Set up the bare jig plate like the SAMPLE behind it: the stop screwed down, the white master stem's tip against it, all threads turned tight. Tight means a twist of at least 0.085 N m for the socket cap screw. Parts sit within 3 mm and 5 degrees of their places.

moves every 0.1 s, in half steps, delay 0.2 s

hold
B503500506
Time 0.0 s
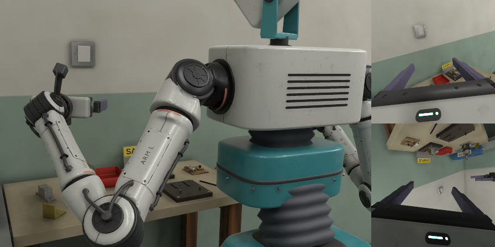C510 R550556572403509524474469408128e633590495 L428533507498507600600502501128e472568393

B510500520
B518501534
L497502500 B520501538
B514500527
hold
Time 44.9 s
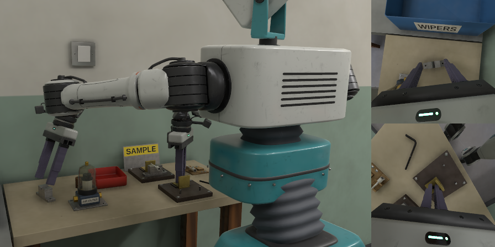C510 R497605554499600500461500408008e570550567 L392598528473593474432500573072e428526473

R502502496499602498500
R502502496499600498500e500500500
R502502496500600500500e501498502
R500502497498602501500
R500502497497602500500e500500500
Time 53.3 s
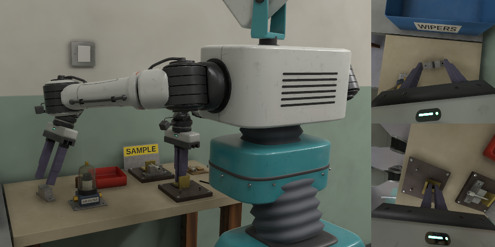C510 R497605554499600500438499578018e570551567 L392598528473593474432500573072e428526473

R499500498500500500500
hold
hold
hold
R498500501500478500500
R498500501500452500500
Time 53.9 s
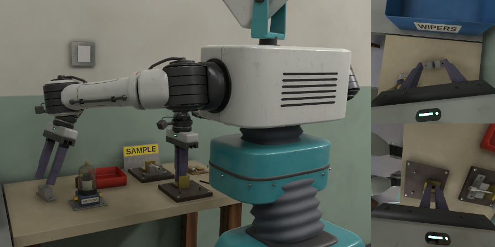C510 R497605554500600500445500584012e570552566 L392598528473593474432500573072e428526473

R500500500500426500500
R500500500500404500500
R500500500501396502500
R500500500500394500500
R500500500500394500500
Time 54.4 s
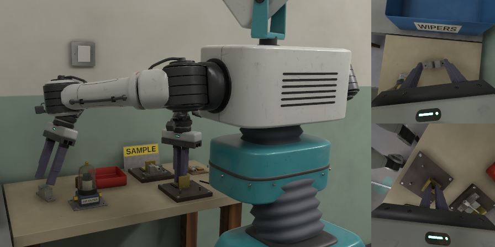C510 R497605554500600500410500544012e570548568 L392598528473593474432500573072e428526473

R500500500500394500500
R501500502500394500500
R500498500498396501500
R500500500498396501500
R500500500500394500500
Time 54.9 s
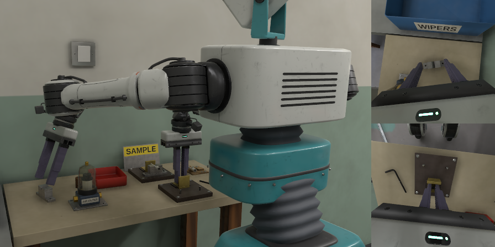C510 R497605554500600500415500447012e570542571 L392598528473593474432500573072e428526473

R500500500500394500500
R499500498500394500500
R500500500500394500500
R500498500498394501500
R501500502498394501500
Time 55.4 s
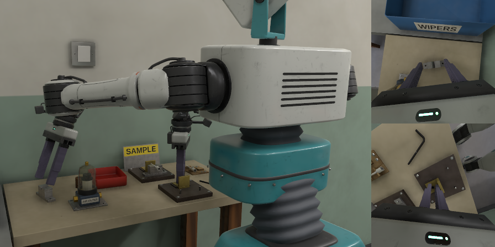C510 R497605554500600500500500400012e570537573 L392598528473593474432500573072e428526473

R500500500501394502500
R500500500501394502500
R500500500500394500500
R498500501500396500500
R500500500500394500500
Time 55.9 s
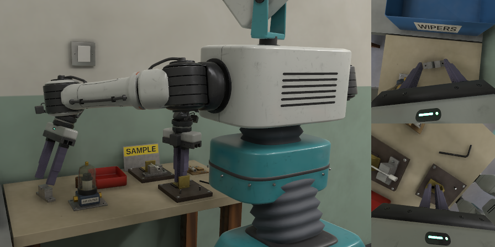C510 R497605554499600500585501447012e570533574 L392598528473593474432500573072e428526473

R500500500500394500500
R500500500500394500500
R500500500500394500500
R500500500500394500500
R500500500500394500500
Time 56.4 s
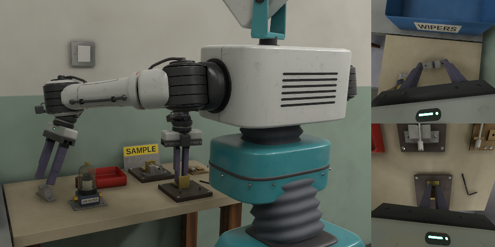C510 R497605554499600500590501544012e569530575 L392598528473593474432500573072e428526473

R500500500501398502487
R500498500501418502500
R500500500500442500500
R500500500500468500500
hold
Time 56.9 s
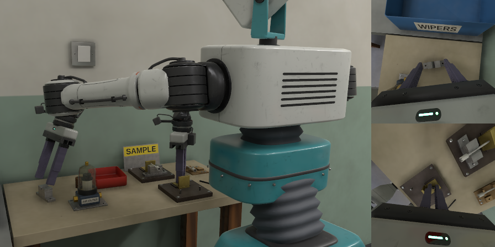C510 R497605554499600500518500598009e569527575 L392598528473593474432500573072e428526473

hold
hold
hold
R500500500500522500500
R500500500500548500500
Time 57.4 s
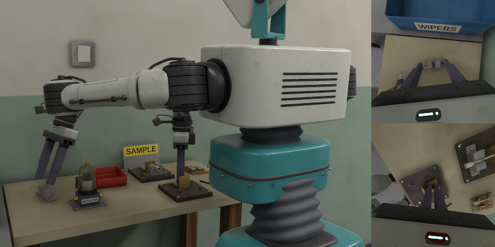C510 R497605554499600500504500600008e569527575 L392598528473593474432500573072e428526473

R500500500500574500500e502512499
R500500500500596500500
R500500500499604498500
R500500500499606498500
R500500500500606500500
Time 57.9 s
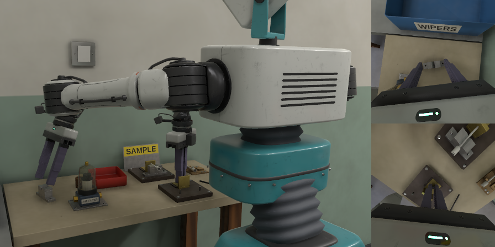C510 R497605554499600500554500584008e569529575 L392598528473593474432500573072e428526473

R500500500500606500500
R500500500500606500500
R500500500500606500500
R500500500500606500500
R500500500500606500500
